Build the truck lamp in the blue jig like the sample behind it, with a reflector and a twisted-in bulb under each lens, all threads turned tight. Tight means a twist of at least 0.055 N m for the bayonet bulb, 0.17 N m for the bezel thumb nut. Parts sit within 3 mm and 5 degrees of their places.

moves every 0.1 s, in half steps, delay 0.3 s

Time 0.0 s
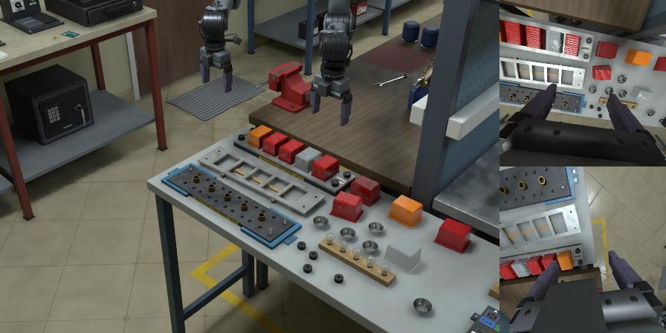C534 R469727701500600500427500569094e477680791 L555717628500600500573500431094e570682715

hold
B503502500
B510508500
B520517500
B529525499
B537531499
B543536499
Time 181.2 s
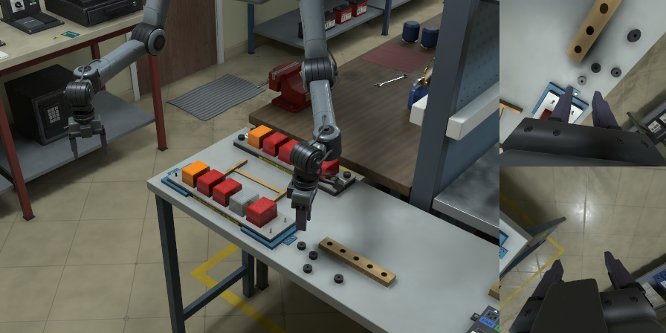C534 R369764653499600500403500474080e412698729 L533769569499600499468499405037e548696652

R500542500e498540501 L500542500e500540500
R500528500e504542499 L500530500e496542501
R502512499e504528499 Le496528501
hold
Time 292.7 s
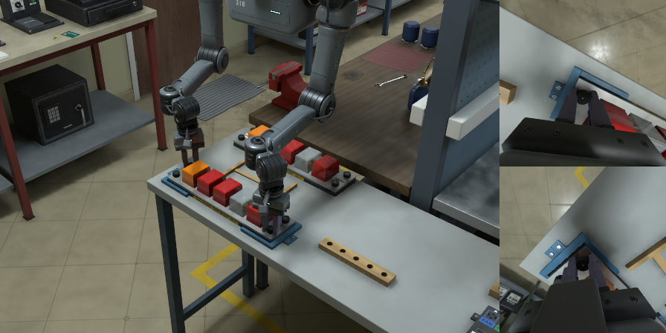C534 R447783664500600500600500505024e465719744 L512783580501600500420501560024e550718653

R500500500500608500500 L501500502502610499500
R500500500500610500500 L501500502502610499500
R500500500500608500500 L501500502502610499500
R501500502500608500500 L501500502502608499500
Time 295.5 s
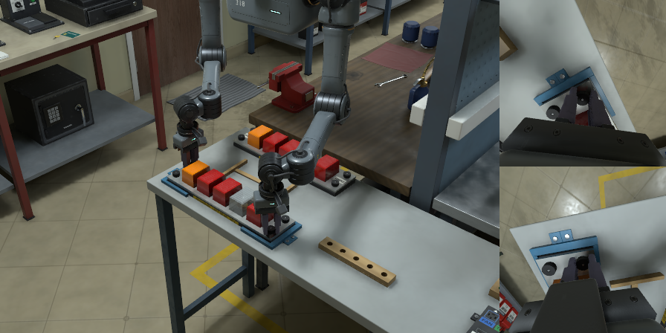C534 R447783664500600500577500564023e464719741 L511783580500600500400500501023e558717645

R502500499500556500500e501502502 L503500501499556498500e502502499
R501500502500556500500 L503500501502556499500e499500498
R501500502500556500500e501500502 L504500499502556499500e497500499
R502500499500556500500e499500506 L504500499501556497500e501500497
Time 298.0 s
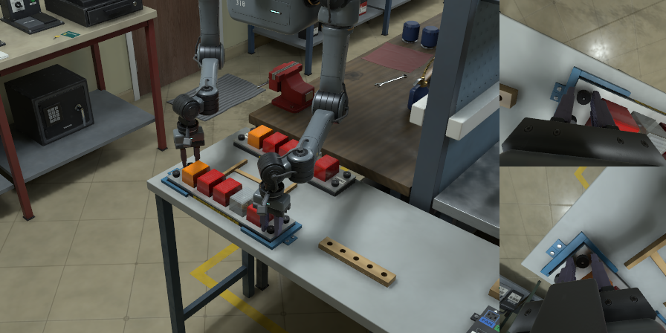C534 R447780664500600500590500543032e461719747 L511782580500600500406500533032e556718650

R472498468500396500500 L520484520498406501500
R469500467500396500500 L527494527500406500500
R471500471500396500500 L531500533500406500500
R478500476500396500500 L531500533500406500500
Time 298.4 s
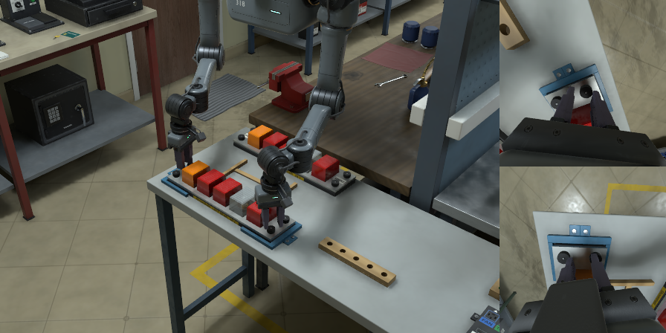C534 R441778658500600500532500595032e462719744 L514778583500600499408500462032e556719659

R486500485500418500500 L527500530500406500500
R494498494497462499500 L521500525497406499500
L514500515497428499500
R503500501500500500500 L507500507500468500500
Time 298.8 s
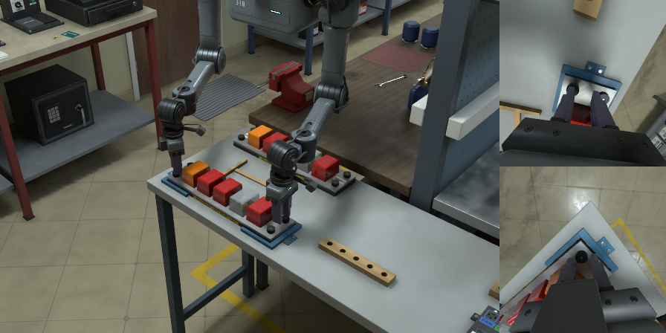C534 R436778652500600501461499592032e463719738 L521778590500600500456500410032e561719670

R499500498
L499500498500500500500
hold
R500506500 L500506500
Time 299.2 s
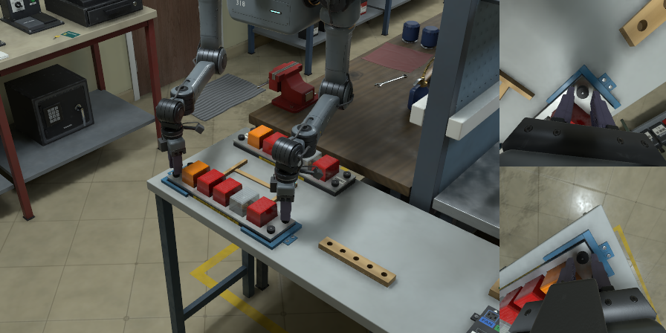C534 R436778652500600500457500590032e463719739 L522777592500600499488499401032e564719672

R500516500 L500518500
R500522500 L500524500
R500520500 L500522500
R500514500500500500487 L500514500500500500487
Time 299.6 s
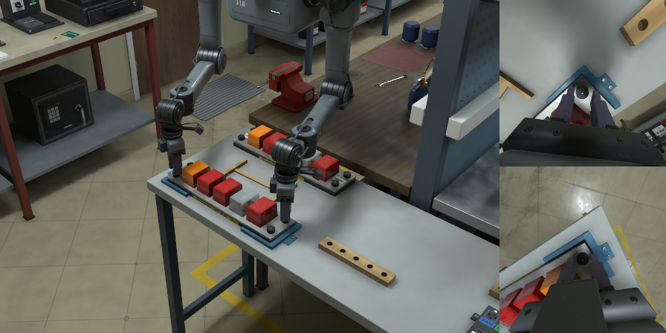C534 R436779652500600500457500590032e463719738 L522779592500600499488499401032e565719672

hold
hold
hold
hold
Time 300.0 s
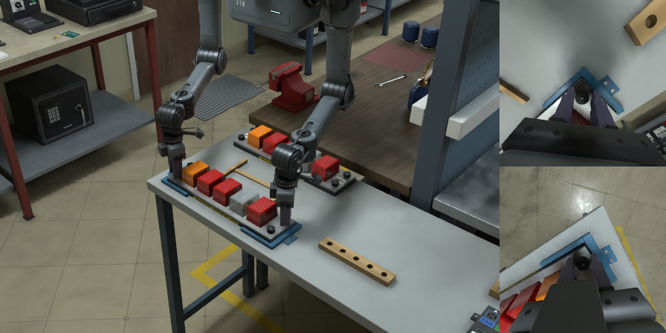C534 R436783652500600500457500590025e464719738 L523783592500600499488499401032e566719671

hold
R500500500500524500495 L499500498500524500500
R500500500500568500500 L499500498500568500495
R500500500500600500500 L500500500502598499500
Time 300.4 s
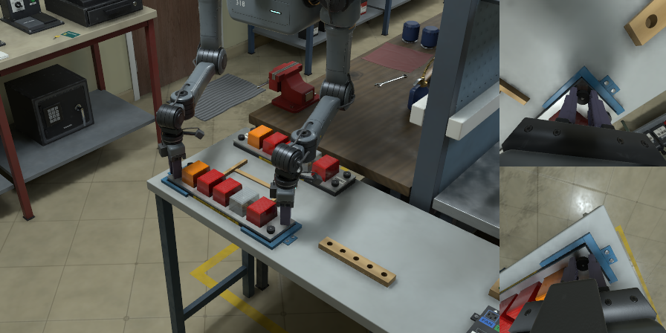C534 R436783652500600500457500590023e464719738 L523783592500600499488499401023e565719671

R500500500500610500500 L502500499502610499500
R500500500500612500500 L500500500502612499500
R500500500500610500500 L500500500500610500500
R500500500500610500500 L500500500502610499500e493502490
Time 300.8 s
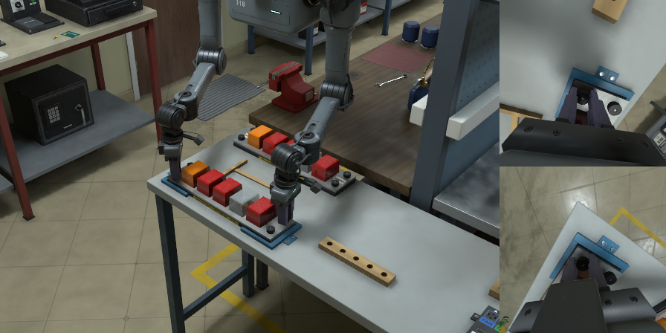C534 R436783652500600500520500598025e463719737 L522783592500600500431500428024e564719670

R502500499500610500500 L500500500502610499494
R502500499500598500500e500500486 L501500502502596499500
R499500498500576500500 L502500499502576499500
R499500498500560500500 L502500499502562499500
